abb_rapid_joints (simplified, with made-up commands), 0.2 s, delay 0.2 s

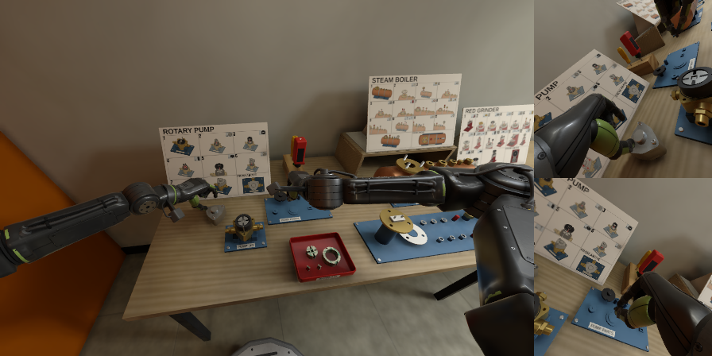R joints 91 49 -99 126 35 -75 95, 496 -140 143, 24 10 -97, 97 -10 23, 0, tips 15 39 124, 16 53 126, 7 45 63, -10 43 56, -22 42 51. L joints 77 52 -92 100 71 -23 11, 560 130 88, 25 -24 -94, -67 66 -34, 23, tips 14 -20 125, 15 -74 125, 7 -44 74, -10 -40 66, -21 -39 60. Torso joints 363. Base. Head -8 40. Camera 107 -12 561, 76 -10 -65, -14 -99 0
T_ROB_R: MoveAbsJ [91.1,48.7,-98.5,126.3,34.8,-74.9,95.4], v10, fine, tool0;
T_ROB_R: g_MoveTo 0.0;
T_ROB_R: Set_thumb [15.0,38.7,123.8];
T_ROB_R: Set_index [16.4,52.8,125.6];
T_ROB_R: Set_middle [6.7,45.1,62.9];
T_ROB_R: Set_ring [-10.2,42.9,56.0];
T_ROB_R: Set_little [-22.0,42.0,51.1];
T_ROB_L: MoveAbsJ [76.9,52.3,-91.6,99.7,70.6,-22.8,10.8], v10, fine, tool0;
T_ROB_L: g_MoveTo 23.4;
T_ROB_L: Set_thumb [14.5,-20.2,124.6];
T_ROB_L: Set_index [14.8,-73.5,125.3];
T_ROB_L: Set_middle [6.7,-43.7,73.7];
T_ROB_L: Set_ring [-9.7,-40.3,66.0];
T_ROB_L: Set_little [-21.4,-39.3,59.6];
Set_torso [362.7];
Set_base [0.0,0.0,0.0];
Set_head [-7.9,40.2];

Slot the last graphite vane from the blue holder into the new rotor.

T_ROB_R: MoveAbsJ [86.3,30.3,-98.3,130.3,20.7,-91.9,111.3], v400, fine, tool0;
T_ROB_R: Set_thumb [16.0,47.7,120.8];
T_ROB_R: Set_index [17.7,42.8,121.3];
T_ROB_R: Set_middle [6.7,45.1,62.7];
T_ROB_R: Set_ring [-10.3,43.1,55.6];
T_ROB_R: Set_little [-21.6,42.0,51.3];
T_ROB_L: MoveAbsJ [76.6,52.2,-91.5,99.5,70.9,-22.5,10.3], v10, fine, tool0;
T_ROB_L: g_MoveTo 23.2;
T_ROB_L: Set_thumb [14.6,-20.1,124.6];
T_ROB_L: Set_index [14.8,-73.6,125.3];
T_ROB_L: Set_middle [6.7,-43.6,73.8];
T_ROB_L: Set_little [-21.2,-39.2,59.2];
Set_torso [364.5];
Set_base [-0.1,-0.1,0.0];
